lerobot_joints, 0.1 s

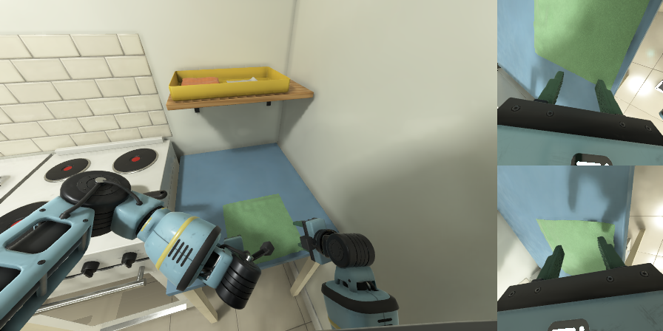R joints 11 -5 0 129 9 -86 76, 427 -192 857, 59 22 -78, -76 -16 -63, 60. L joints 98 9 -118 119 37 -92 42, 382 28 859, 59 8 -80, -79 -16 -60, 57. Torso joints 473. Base. Head -3 40. Camera 153 -4 1402, 76 -4 -64, -5 -100 0
{"right_j1.pos": 10.9, "right_j2.pos": -5.4, "right_j3.pos": 0.1, "right_j4.pos": 129.1, "right_j5.pos": 8.6, "right_j6.pos": -86.0, "right_j7.pos": 75.9, "right_grip.pos": 54, "left_j1.pos": 98.0, "left_j2.pos": 8.7, "left_j3.pos": -118.1, "left_j4.pos": 119.0, "left_j5.pos": 36.7, "left_j6.pos": -92.5, "left_j7.pos": 42.3, "left_grip.pos": 51, "t1.pos": 472.8, "forward.pos": 0.0, "left.pos": 0.0, "turn_left.pos": 0.0, "pan.pos": -2.8, "tilt.pos": 40.1}

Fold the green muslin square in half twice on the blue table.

{"right_j1.pos": 4.4, "right_j2.pos": -4.5, "right_j3.pos": 1.6, "right_j4.pos": 131.4, "right_j5.pos": 12.1, "right_j6.pos": -79.7, "right_j7.pos": 73.7, "right_grip.pos": 59, "left_j1.pos": 95.4, "left_j2.pos": 5.2, "left_j3.pos": -121.1, "left_j4.pos": 120.0, "left_j5.pos": 33.2, "left_j6.pos": -97.6, "left_j7.pos": 47.0, "left_grip.pos": 55, "t1.pos": 473.7, "forward.pos": -0.1, "left.pos": -0.1, "turn_left.pos": 0.0, "pan.pos": -2.7, "tilt.pos": 40.1}
